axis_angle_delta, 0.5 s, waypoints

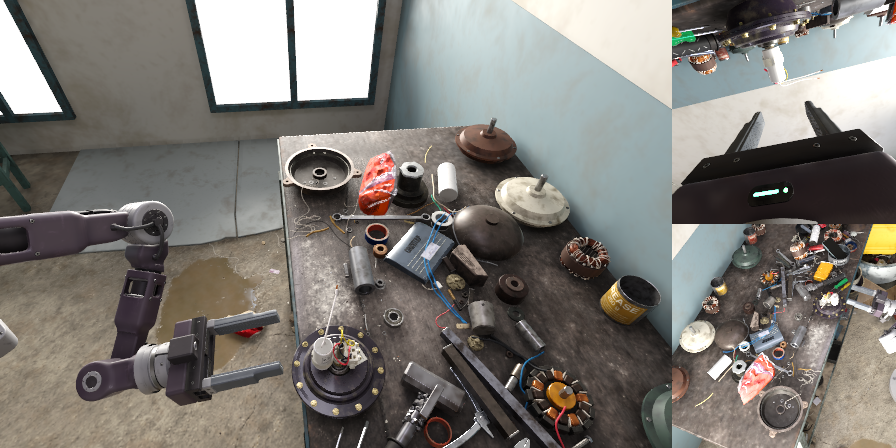R 397 -322 911, 70 -70 18, 71 71 0, 70. Camera 227 -538 1443, 58 39 -72, 59 -81 4

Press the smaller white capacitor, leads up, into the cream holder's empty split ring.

done
